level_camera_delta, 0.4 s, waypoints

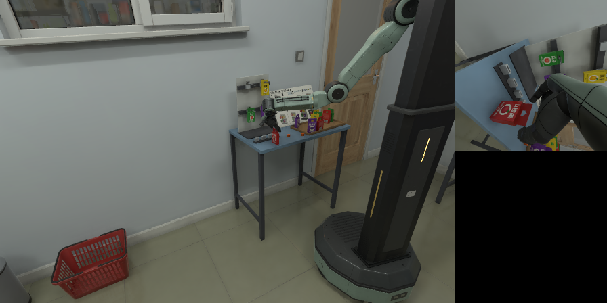R 271 512 1399, 57 79 25, -40 0 92, 44, tips 19 12 149, 19 99 151, 8 52 90, -13 48 79. Base. Camera 622, -3 43 90, 100 8 0

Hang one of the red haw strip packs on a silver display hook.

R501529500500501500501t500500500i500500500m500500500r500500500
